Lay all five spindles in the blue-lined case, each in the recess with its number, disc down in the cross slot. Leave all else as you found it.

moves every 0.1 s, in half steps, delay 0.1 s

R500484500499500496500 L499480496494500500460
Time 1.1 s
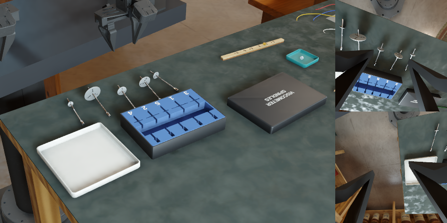C537 R410629461499600500571501571066 L476654529500600501571499571066

L502492493493502498460
L501512489492504497461
L503532476488506492500
L507546459480510486500
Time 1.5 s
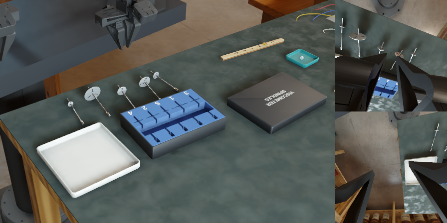C537 R410629461499600500571501571066 L476655528501600499571500570019

L511552445474512480500
L513550436469514477500
L513542433469516477500
L514536431467516478500
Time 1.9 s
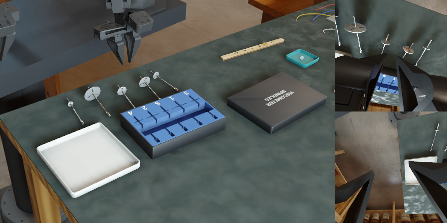C537 R410629461499600500571501571066 L478663520511598486575501566019

L513530430472514480500
L513524430471512483500
L511522437478510487500
L509516447
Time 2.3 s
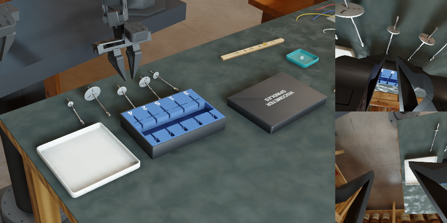C537 R410629461499600500571501571066 L481670511519594472580501560019

L507516465490502495500
L505516482
L503514492497500500500
L502510496
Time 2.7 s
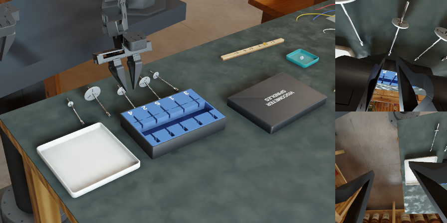C537 R410629461499600500571501571066 L482674506521592468581502559019

L500508500
hold
L502498499499500498500
hold
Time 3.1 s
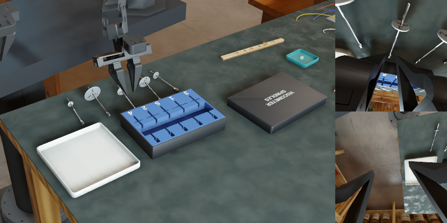C537 R410629461499600500571501571066 L481676507521593468581502558019

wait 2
L500494497
L499500498
L497508500500500500494
L496516498
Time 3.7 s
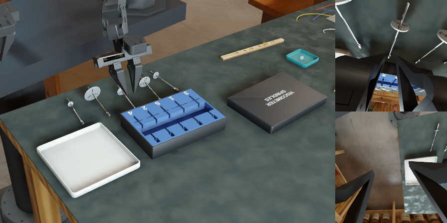C537 R410629461499600500571501571066 L482676507521593469581501559019

L494520500
L495522497
L495522497
L495520497
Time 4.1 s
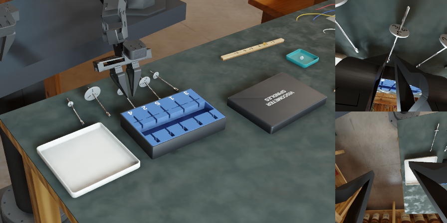C537 R410629461499600500571501571066 L482680507521593470581501559013

L495514497
L495508497
hold
L497498497
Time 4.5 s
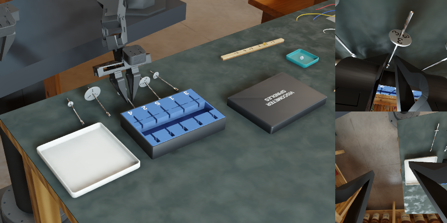C537 R410629461499600500571501571066 L481683507521593470581501559013

hold
hold
L497494497497500500487
hold
hold
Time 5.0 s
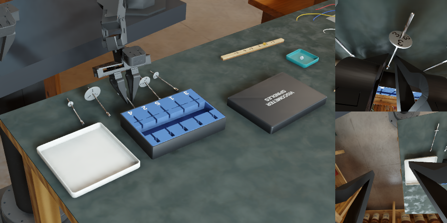C537 R410629461499600500571501571066 L481684507521593469581501559009

hold
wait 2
L499452490493500501500
L502412485490500501500
L516376478487500501500
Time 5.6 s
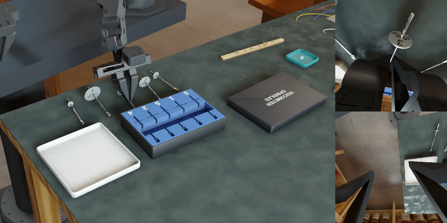C537 R410629461499600500571501571066 L481684507521593470581501559002

L535344470483498502500
L566336460479496500500
L594352455477494501500
L615390452
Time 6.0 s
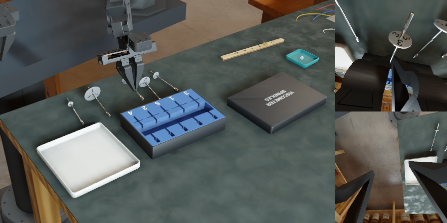C537 R410629461499600500571501571066 L486672505521593469581501559002

L627422450482494500500
L631442449483494499500
L632464451485494498500
L628480454487494498500
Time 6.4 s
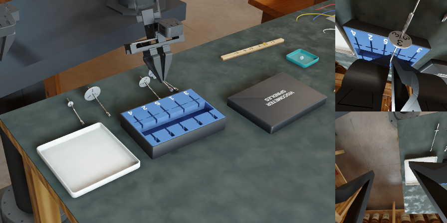C537 R410629461499600500571501571066 L504663498522590462580506560002

L621484455487494501500
L606490460
L590496466492498499500
L565504474
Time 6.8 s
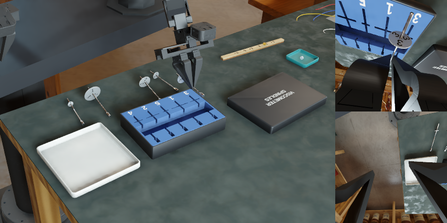C537 R410629461499600500571501571066 L522663493523588459578508562002

L541510483
L520516490
L510518494497498500500
L506514495
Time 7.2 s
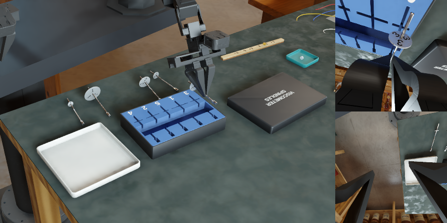C537 R410629461499600500571501571066 L528667491523588459578508562002

L504514499
hold
hold
L506492498499500498500
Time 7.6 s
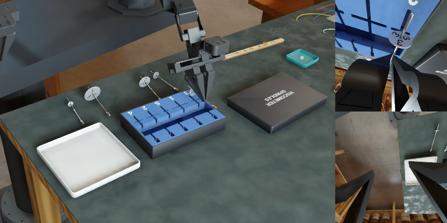C537 R410629461499600500571501571066 L528670491523588459578509562002

hold
L506490498
hold
hold
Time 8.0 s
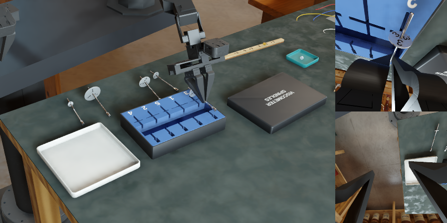C537 R410629461499600500571501571066 L528672491523589460578508562002

L511484491493500498500
L512488487
L512490487
L511490488493500498500
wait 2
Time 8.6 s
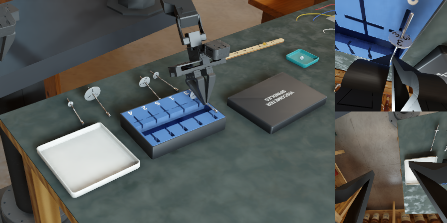C537 R410629461499600500571501571066 L529673491523588459578508562002

hold
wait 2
L505484490493500498500
L504484486
L502484487493500498500
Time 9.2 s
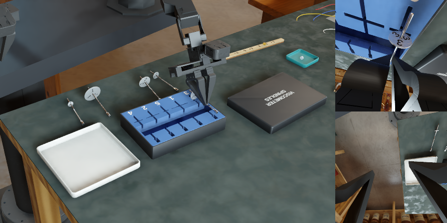C537 R410629461499600500571501571066 L529673490523588458578509562002

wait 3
L502480490
hold
hold
L499484490
L499486490
hold
hold
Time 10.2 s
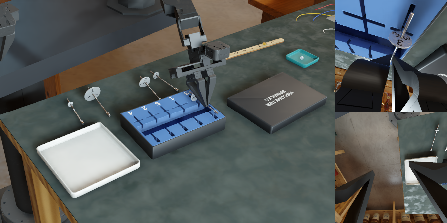C537 R410629461499600500571501571066 L529673489524587457578509562002

L498486491
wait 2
L496494493
L496500493
L495508494
L495514497
L495520497
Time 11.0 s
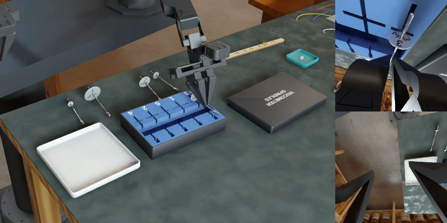C537 R410629461499600500571501571066 L529673489524587456578510562002

L495520497
L496512495497500500500
L496508495
hold
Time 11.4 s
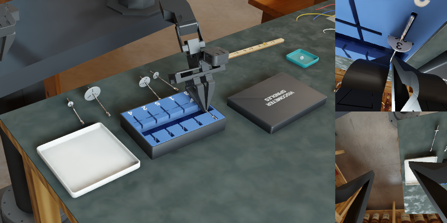C537 R410629461499600500571501571066 L529677489524587456578510562002

hold
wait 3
L497498497
L499502496
L497504497
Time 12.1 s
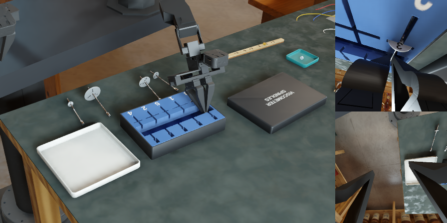C537 R410629461499600500571501571066 L529679489524587456578510562002

hold
hold
hold
hold
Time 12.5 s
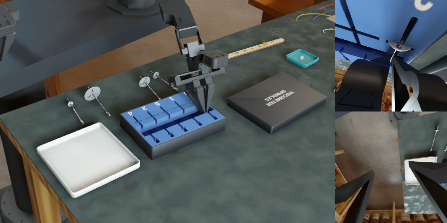C537 R410629461499600500571501571066 L529679489524586455578510562002

L499502498500500500510
hold
hold
hold
hold
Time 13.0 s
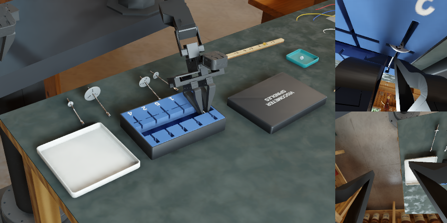C537 R410629461499600500571501571066 L528680489524587456578510562012

hold
L501446489490500498500
L501400483485500495500
L495358488
L487320503483498493507
L473306529485494492500
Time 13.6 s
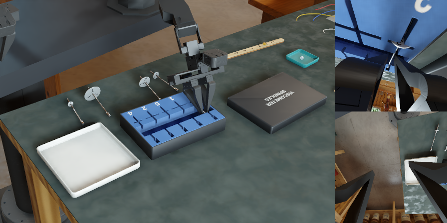C537 R410629461499600500571501571066 L528676489524586456578510562016

L456324560488490492500
L445366589491486492500
L438404605492484491500
L438440611494484490500
